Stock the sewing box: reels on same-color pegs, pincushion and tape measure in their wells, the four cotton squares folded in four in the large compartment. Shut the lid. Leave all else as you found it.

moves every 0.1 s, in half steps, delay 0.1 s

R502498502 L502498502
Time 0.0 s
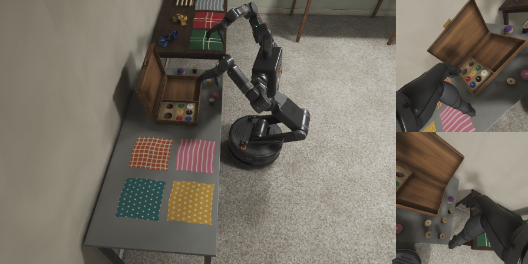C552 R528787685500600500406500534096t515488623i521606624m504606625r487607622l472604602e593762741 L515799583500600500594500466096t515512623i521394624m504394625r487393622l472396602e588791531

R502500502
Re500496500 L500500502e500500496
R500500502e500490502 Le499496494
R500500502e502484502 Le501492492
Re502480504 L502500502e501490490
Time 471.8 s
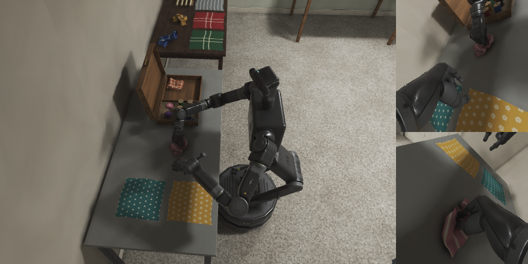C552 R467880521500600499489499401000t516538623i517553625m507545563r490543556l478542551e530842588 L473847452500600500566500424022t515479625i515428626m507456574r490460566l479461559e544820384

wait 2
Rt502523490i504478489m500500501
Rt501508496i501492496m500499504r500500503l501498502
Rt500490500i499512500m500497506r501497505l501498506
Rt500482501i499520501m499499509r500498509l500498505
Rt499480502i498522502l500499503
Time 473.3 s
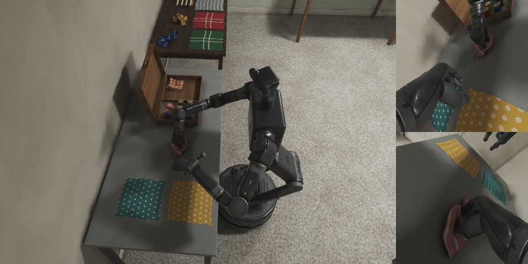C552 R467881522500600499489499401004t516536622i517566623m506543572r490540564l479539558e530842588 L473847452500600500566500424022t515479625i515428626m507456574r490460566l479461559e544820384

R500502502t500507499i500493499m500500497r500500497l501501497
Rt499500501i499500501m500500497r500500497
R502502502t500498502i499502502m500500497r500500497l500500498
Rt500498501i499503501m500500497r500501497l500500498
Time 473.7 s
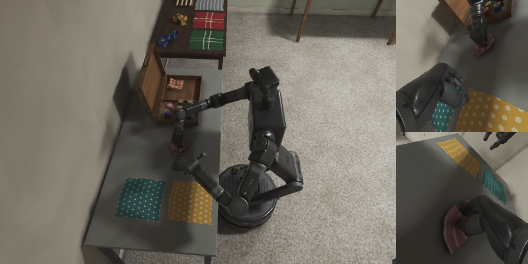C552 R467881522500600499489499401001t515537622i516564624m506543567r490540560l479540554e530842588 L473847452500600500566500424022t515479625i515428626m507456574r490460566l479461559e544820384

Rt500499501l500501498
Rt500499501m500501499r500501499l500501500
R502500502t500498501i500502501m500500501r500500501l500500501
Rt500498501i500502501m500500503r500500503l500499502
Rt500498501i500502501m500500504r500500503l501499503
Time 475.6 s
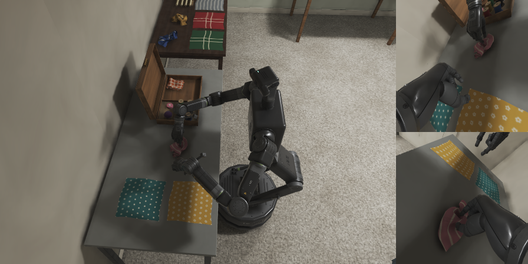C552 R467869523500600500482500402014t515527624i515569625m506543574r490540566l479539559e529839591 L473847452500600500566500424022t515479625i515428626m507456574r490460566l479461559e544820384

R504470520500522500500
R504474522500522500500
R504474522500522500500
R504474522500520500500
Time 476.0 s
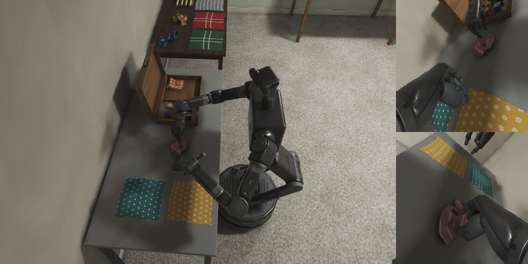C552 R467864527500600500468501405023t515520624i515573625m506543575r490540566l479539559e531838595 L473847452500600500566500424022t515479625i515428626m507456574r490460566l479461559e544820384

R504474522500520500500
R504476522500520500500
R504474522500522500500
R506476520500520500500
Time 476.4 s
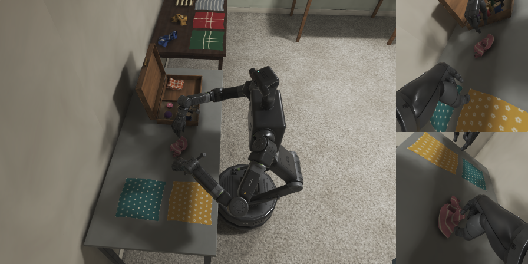C552 R468858531500600500452501412023t515520624i515573625m506543575r490540566l479539559e532838599 L473847452500600500566500424022t515479625i515428626m507456574r490460566l479461559e544820384

R506478518500516500500
R503486514500512500500
R501490510500508500500
R502494504
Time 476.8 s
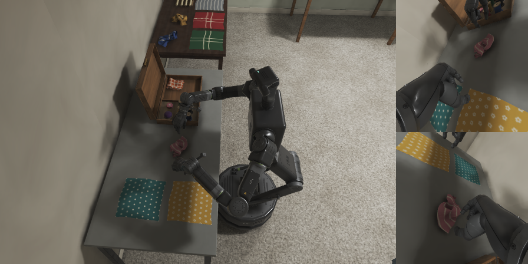C552 R468855534500600500444501417023t515520624i515573625m506543575r490540566l479539559e533837601 L473847452500600500566500424022t515479625i515428626m507456574r490460566l479461559e544820384

hold
hold
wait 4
R504498500
hold
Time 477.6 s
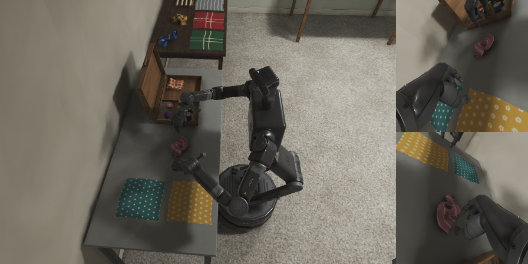C552 R468855534500600500444501417023t515520624i515573625m506543575r490540566l479539559e533837601 L473847452500600500566500424022t515479625i515428626m507456574r490460566l479461559e544820384

hold
R502498502
hold
L500498504
L499500510502502502500
L496504518504502504500
L495508527506504503500
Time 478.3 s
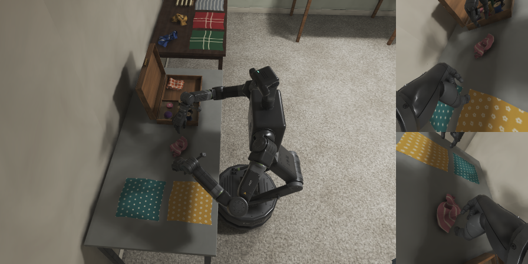C552 R468855534501600500444501417023t515520624i515573625m506543575r490540566l479539559e533837601 L472848454498600502565502424022t515479625i515428626m507456574r490460566l479461559e543821385

L491510535507506505500
L488512541509506507500
L486512546509506507500
L486512546509508507500
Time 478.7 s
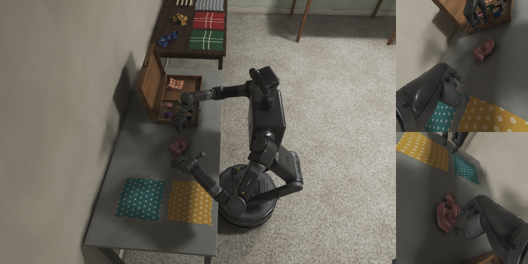C552 R468855534501600500444501417023t515520624i515573625m506543575r490540566l479539559e533837601 L470850460495600507562508422022t515479625i515428626m507456574r490460566l479461559e541825389

L488512545511508507500
L486514544511506507500
L486514544509506507500
L486514544509506507500
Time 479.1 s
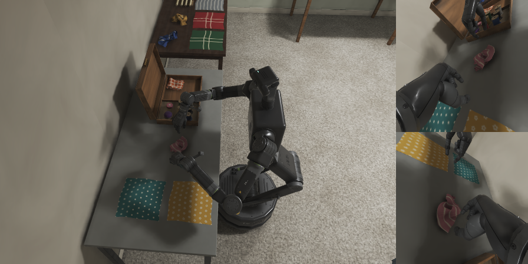C552 R468855534500600500444501417023t515520624i515573625m506543575r490540566l479539559e533837601 L466854470491599514557516420022t515479625i515428626m507456574r490460566l479461559e538830393

L486514546511506507500
L488514543511508507500
L486514544511508507500
L486512544509506507500
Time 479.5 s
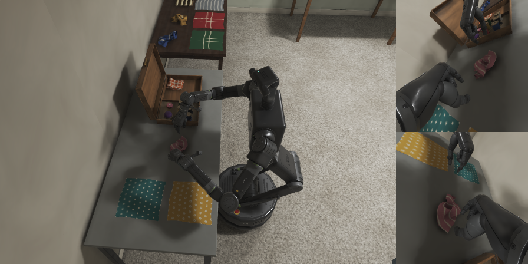C552 R468855534500600500444501417023t515520624i515573625m506543575r490540566l479539559e533837601 L463857479488597521552525418022t515479625i515428626m507456574r490460566l479461559e536835399

L486514546509506507500
L486514544509506507500
L486516544511506507500
L486516542511506507500
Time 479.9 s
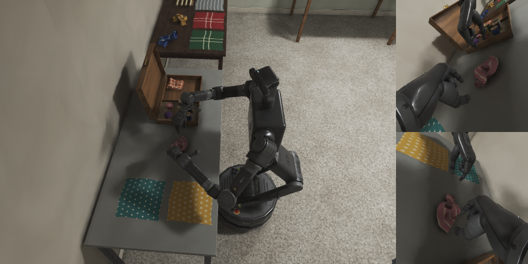C552 R468855534500600500444501417023t515520624i515573625m506543575r490540566l479539559e533837601 L460860488485595528547532418022t515479625i515428626m507456574r490460566l479461559e533839405

L488518539511508507500
L487520537511508507500
L487524535513506507500
L489528535513506507500
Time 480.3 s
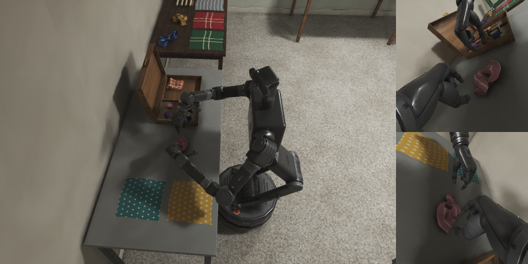C552 R468855534500600500444501417023t515520624i515573625m506543575r490540566l479539559e533837601 L456864497482591537541541418022t515479625i515428626m507456574r490460566l479461559e532844412

L489530531513506507500
L489532529511506507500
L492534521507504505500
L497536512504502502500
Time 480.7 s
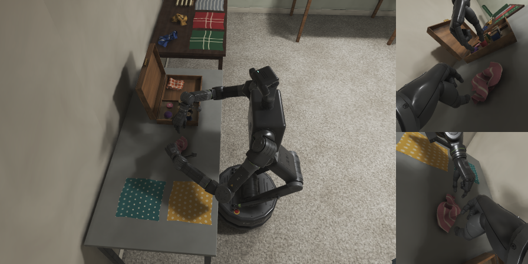C552 R468855534500600500444501417023t515520624i515573625m506543575r490540566l479539559e533837601 L454871503480587545536549421022t515479625i515428626m507456574r490460566l479461559e533849418

L500528504
L502520500
hold
L502502500
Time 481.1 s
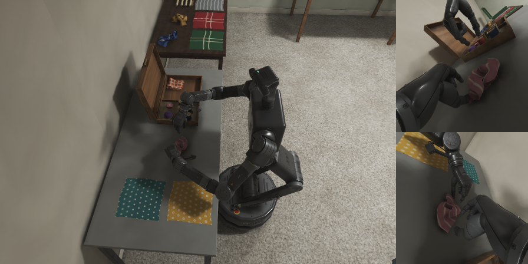C552 R468855534500600500444501417023t515520624i515573625m506543575r490540566l479539559e533837601 L453877504480587546535550421022t515479625i515428626m507456574r490460566l479461559e534851420

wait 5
L502496500
L502496498
hold
hold
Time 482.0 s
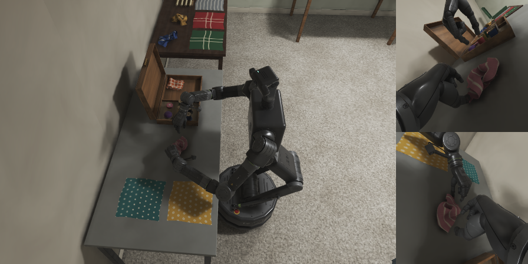C552 R468855534500600500444501417023t515520624i515573625m506543575r490540566l479539559e533837601 L453877504480587546535550421022t515479625i515428626m507456574r490460566l479461559e534851420

hold
L500498502
L498502502
L498504504
hold
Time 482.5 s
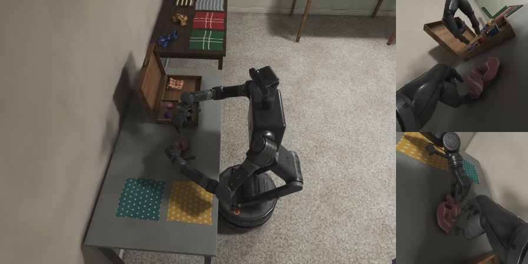C552 R468855534500600500444501417023t515520624i515573625m506543575r490540566l479539559e533837601 L453878504480587546535550421022t515479625i515428626m507456574r490460566l479461559e533851421

L500500500
hold
L502500500
hold
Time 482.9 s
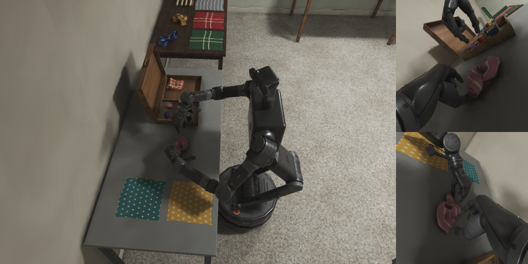C552 R468855534500600500444501417023t515520624i515573625m506543575r490540566l479539559e533837601 L453878504480587546535550421022t515479625i515428626m507456574r490460566l479461559e533851421

hold
hold
L502500500
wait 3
L501498494
L502500484
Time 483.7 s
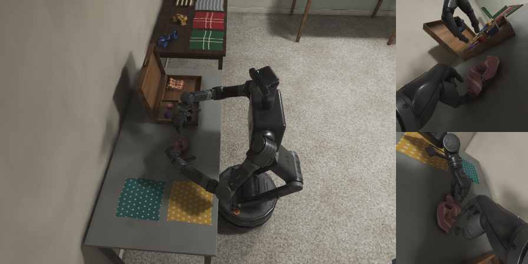C552 R468855534500600500444501417023t515520624i515573625m506543575r490540566l479539559e533837601 L453878504480587546535550421022t515479625i515428626m507456574r490460566l479461559e534851421

L502500476
L502500476t500501499
L502498476
L502498476t500502500
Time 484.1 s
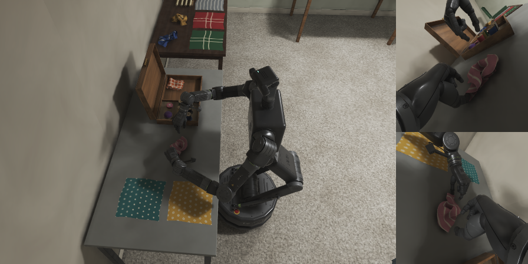C552 R468855534500600500444501417023t515520624i515573625m506543575r490540566l479539559e533837601 L453879499480587546535550421021t515478624i515428626m507456574r490460566l479461559e535851418

L504498474
L504500476
L504500476
L502500476
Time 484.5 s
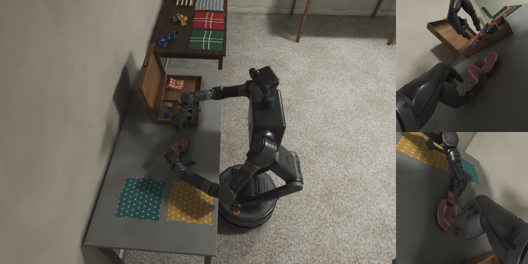C552 R468855534500600500444501417023t515520624i515573625m506543575r490540566l479539559e533837601 L453879494480587546535550421021t515478624i515428626m507456574r490460566l479461559e537850416

L502500476
L502500476t499503501
L502500476
L504500476t499504501
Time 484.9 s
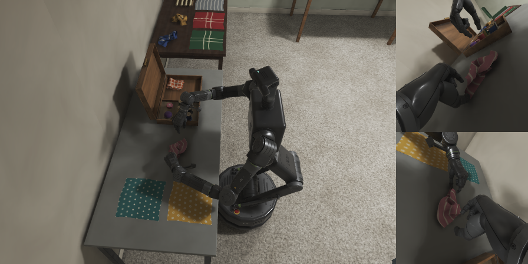C552 R468855534500600500444501417023t515520624i515573625m506543575r490540566l479539559e533837601 L453879489480587546535550421020t515477624i515428626m507456574r490460566l479461559e538850413

L504500476
L504500476t499505500
L502500476t499506500
L502500474
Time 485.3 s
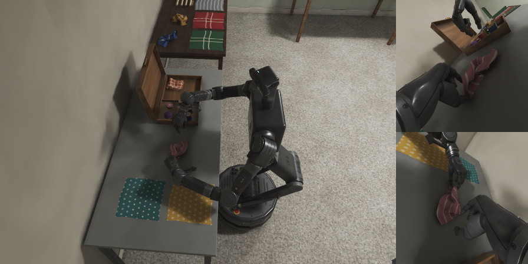C552 R468855534500600500444501417023t515520624i515573625m506543575r490540566l479539559e533837601 L453879484480587546535550421020t515477624i515428626m507456574r490460566l479461559e539850411

L502500474
L504500476t499506501
L502500484
Lt499506501
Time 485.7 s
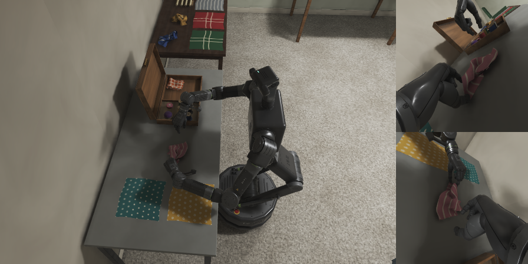C552 R468855534500600500444501417023t515520624i515573625m506543575r490540566l479539559e533837601 L453878479480587546536550421021t515478624i515428626m507456574r490460566l479461559e540849409

hold
hold
Lt498507500
L504500500500498502500
L512500497500492502500
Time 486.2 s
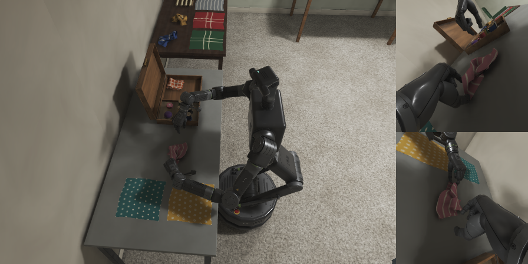C552 R468855534501600500444501417023t515520624i515573625m506543575r490540566l479539559e533837601 L453878479480586546536550421022t515479624i515428626m507456574r490460566l479461559e541849409

L518500496500484500500
L522500496500480500500
L522500498500480500500
L522500498500480500500t501505501
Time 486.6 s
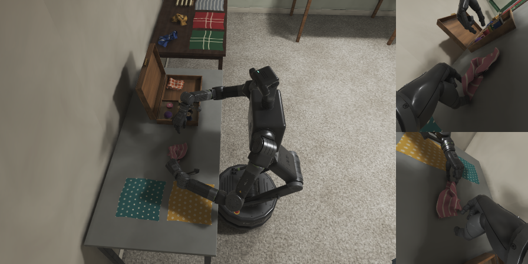C552 R468855534500600500444501417023t515520624i515573625m506543575r490540566l479539559e533837601 L456878478474587543545550426023t513480624i515428626m507456574r490460566l479461559e547850404

L522500498500480500500t502504501
L522500498500480500500
L524500496500480500500t502504501
L524500498500482500500t502504501
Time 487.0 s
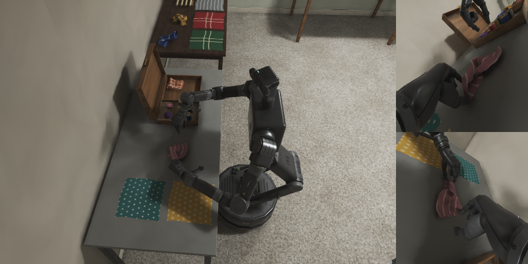C552 R468855534501600500444501417023t515520624i515573625m506543575r490540566l479539559e533837601 L460878477468587538555550433023t514480624i515428626m507456574r490460566l479461559e553849400

L522500498500480500500
L522500498500480500500t502503501
L522500498502480500500
L522500498502480500500
